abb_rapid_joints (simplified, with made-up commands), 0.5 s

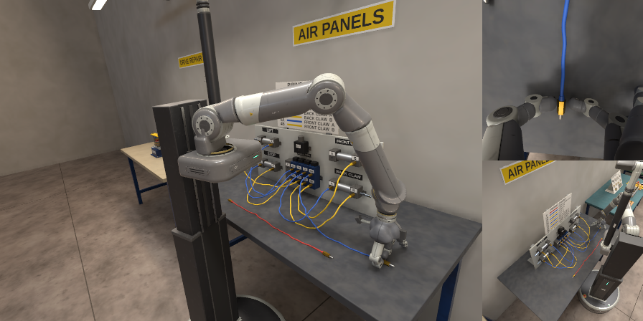R joints -14 73 11 83 -33 31 -44, 596 221 9, 0 0 -100, 23 97 0, 18, tips 0 -22 158, 30 124 157, 0 19 160, -30 125 157. Torso joints 984. Base. Camera 689 -680 701, -58 75 -31, 81 58 -10
MoveAbsJ [-14.1,73.5,11.5,82.8,-33.3,30.7,-44.1], v10, fine, tool0;
g_MoveTo 18.2;
Set_thumb [0.0,-22.0,158.1];
Set_index [30.3,124.4,157.0];
Set_middle [0.0,19.5,160.1];
Set_ring [-30.3,124.9,156.8];
Set_torso [983.9];
Set_base [0.0,0.0,0.0];

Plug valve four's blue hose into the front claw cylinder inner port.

g_MoveTo 3.6;
Set_thumb [0.0,-15.2,158.4];
Set_index [30.3,124.2,157.6];
Set_middle [0.0,10.4,160.2];
Set_ring [-30.3,124.4,157.5];
Set_base [0.1,0.0,0.0];
